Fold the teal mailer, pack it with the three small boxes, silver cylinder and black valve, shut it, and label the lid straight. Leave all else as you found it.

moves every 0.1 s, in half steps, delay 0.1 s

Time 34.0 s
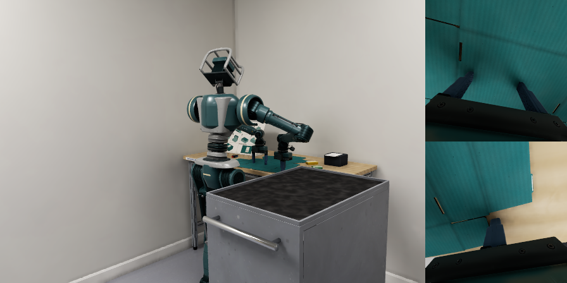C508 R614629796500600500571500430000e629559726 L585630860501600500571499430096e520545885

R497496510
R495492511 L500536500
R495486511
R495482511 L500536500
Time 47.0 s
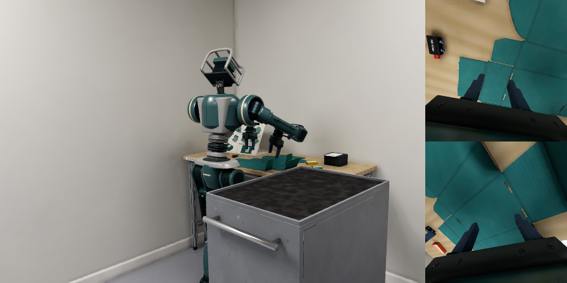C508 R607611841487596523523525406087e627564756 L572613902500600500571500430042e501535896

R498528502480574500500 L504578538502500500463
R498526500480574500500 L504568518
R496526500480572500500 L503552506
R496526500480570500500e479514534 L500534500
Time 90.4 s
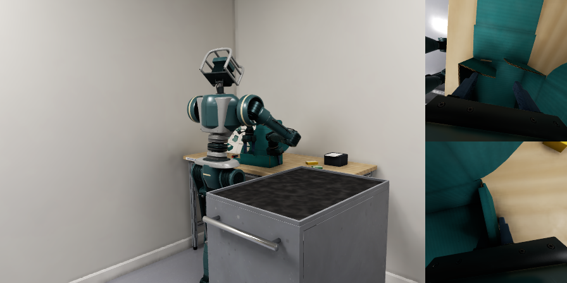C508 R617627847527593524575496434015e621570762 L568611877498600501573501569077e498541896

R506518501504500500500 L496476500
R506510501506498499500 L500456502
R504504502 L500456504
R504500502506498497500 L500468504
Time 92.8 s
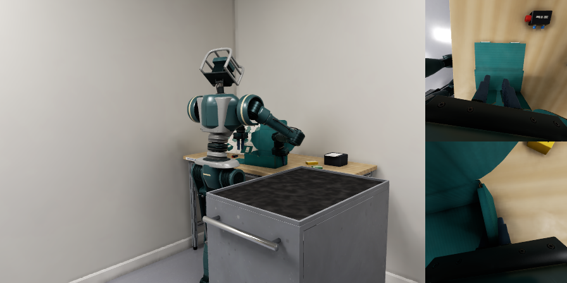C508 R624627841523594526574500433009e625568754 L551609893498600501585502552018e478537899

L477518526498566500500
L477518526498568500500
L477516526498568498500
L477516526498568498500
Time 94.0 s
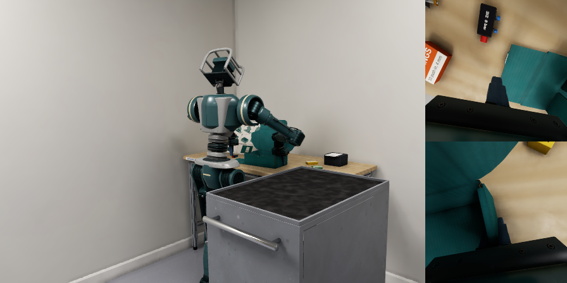C508 R624627841523594526575500433009e625568754 L536623907500600500576500435000e468539898

L502536502
L502520500
L502510502
hold
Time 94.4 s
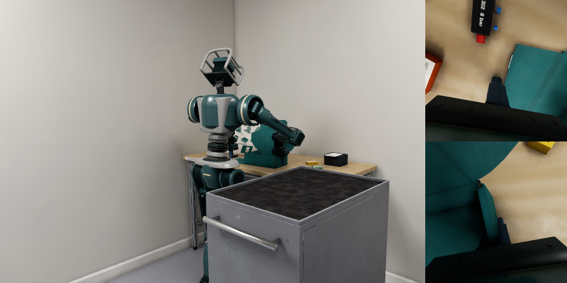C508 R624627841523594526575500433009e625568754 L536631908500600500575500433000e469542897

hold
L510506499
L516504498
L521504494
L521502490
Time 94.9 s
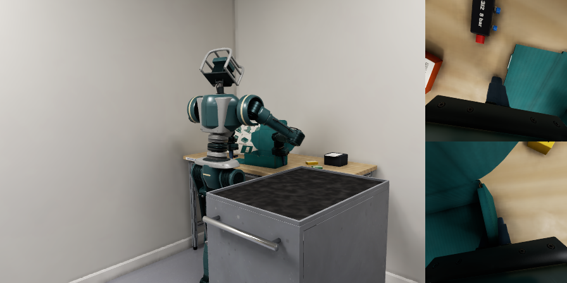C508 R624627841523594526575500433009e625568754 L537631907500600500575500434000e471542897

L515500492
L510494495
L510486495
L511480493498502498500
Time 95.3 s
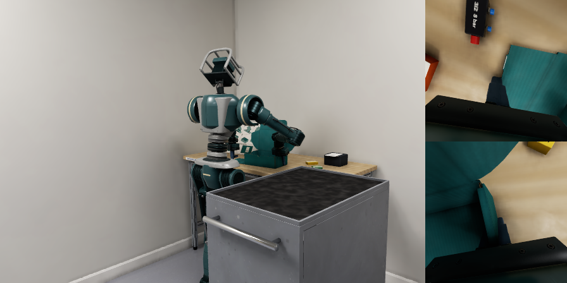C508 R624627841523594526575500433009e625568754 L538630907499600501575501434000e472542897

L513472493495502494500
L515468488493500493500
L519462484491500491500
L524456480489502489500
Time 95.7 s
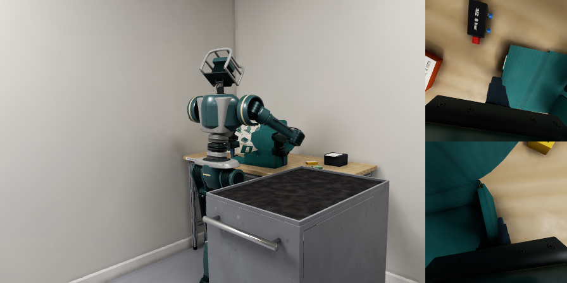C508 R624627841523594526575500433009e625568754 L539625906501600499575498434000e470540898

L533456473486502485500
L543458464486502485500
L556466452484500483500
L566478441484500481500
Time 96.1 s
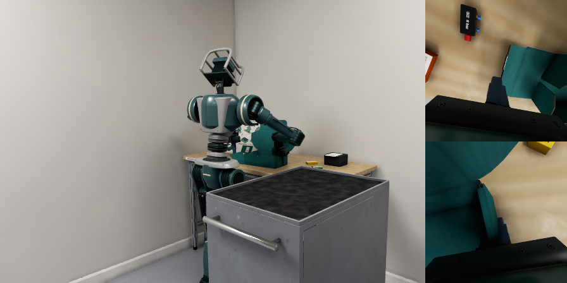C508 R624627841523594526575500433009e625568754 L545614901511599491574485434000e468538898

L568496441484500481500
L566510441482502482500e532514501
L563530446484502485500e536522498
L554538454489500487500
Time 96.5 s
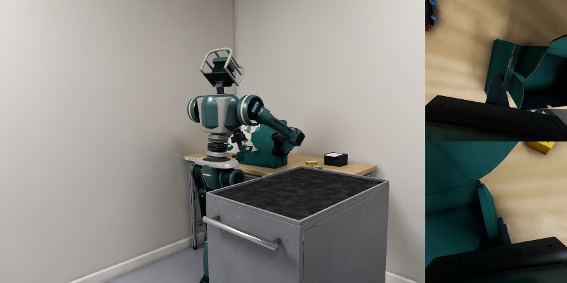C508 R624627841523594526575500433009e625568754 L559614888524595479570468436000e475541898

L528518479
L499486506
L475456533
L461444550500500502500
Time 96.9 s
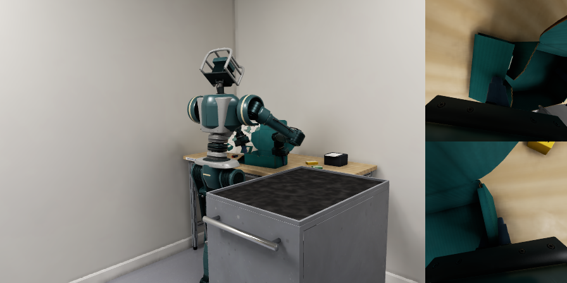C508 R624627841523594526575500433009e625568754 L563616885528593476569463438000e476543897

L452450561507500509500
L448470563516500521500
L452498561525500530500
L459522552530500535500
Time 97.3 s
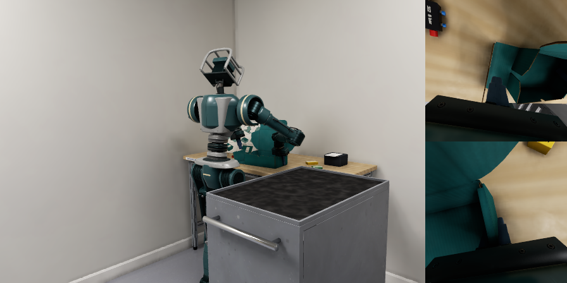C508 R624627841523594526575500433009e625568754 L552606898519597483572475435000e469536898

L479548530525500530500
L499568508518500520500
L517580490509500511500
L528578481
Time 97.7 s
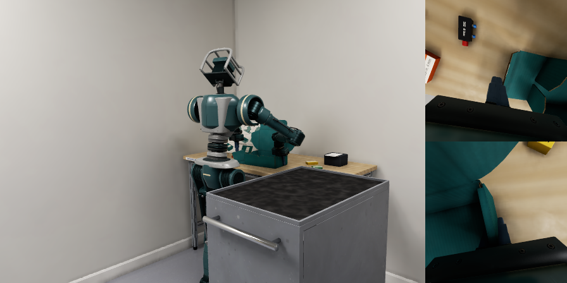C508 R624627841523594526575500433009e625568754 L548615903502600498574497433000e475538899

L526568479
L521554484e532518495
L511532493e516510496
L506518499e506508497
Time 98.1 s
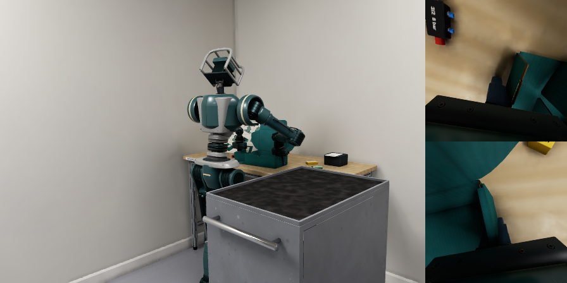C508 R624627841523594526575500433009e625568754 L552629899500600500574500433000e483544897

L502510500e504502500
Le502502500
hold
hold
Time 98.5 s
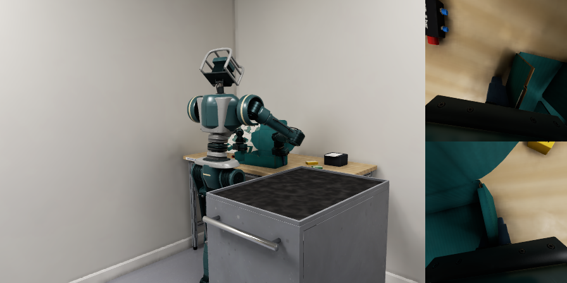C508 R624627841523594526575500433009e625568754 L553631899500600500574500433000e484545897

hold
L506506495
L511502489
L519502484500500500500
L519502484
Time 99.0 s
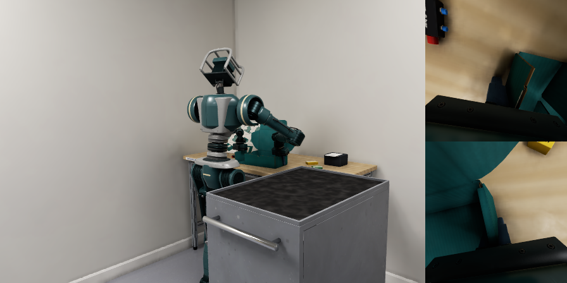C508 R624627841523594526575500433009e625568754 L554631897500600500574500433000e486545897

L515498488
L511496493
L509490493
L509486493
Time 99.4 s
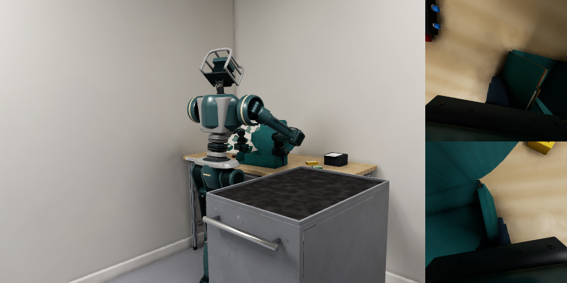C508 R624627841523594526575500433009e625568754 L555630896500600501575501434000e487545897

L509484493496500496500
L509484493493500495500
L511484491491502489500
L511482491486502485500
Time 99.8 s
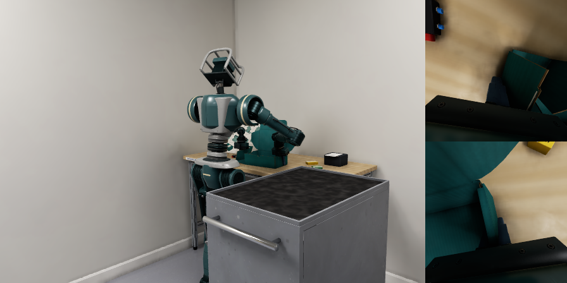C508 R624627841523594526575500433009e625568754 L555627896501600499575499434000e485544897

L513480491484502483500
L513480489484502481500
L515478488487500475500
L517478488491498471500
